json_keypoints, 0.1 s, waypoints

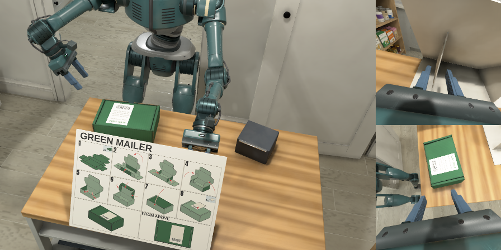R 488 -167 1055, -5 52 -85, 100 8 -1, 60. L 768 299 1018, 90 1 -43, 1 -100 -1, 36. Base. Camera 1468 366 1895, -71 -10 -70, -19 98 5
{"right": {"points": [493.2, -230.0, 1156.7, 447.5, -170.2, 1054.9, 527.6, -163.8, 1054.5]}, "left": {"points": [659.4, 298.1, 1069.3, 768.0, 271.0, 1017.7, 767.6, 327.4, 1018.1]}, "base": [0.0, 0.0, 0.000]}

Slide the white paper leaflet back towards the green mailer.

{"right": {"points": [493.3, -229.7, 1156.7, 447.5, -170.2, 1054.7, 527.7, -163.4, 1054.5]}, "left": {"points": [699.7, 295.8, 1050.1, 807.9, 267.7, 998.1, 808.3, 324.1, 999.0]}, "base": [0.0, 0.1, 0.000]}
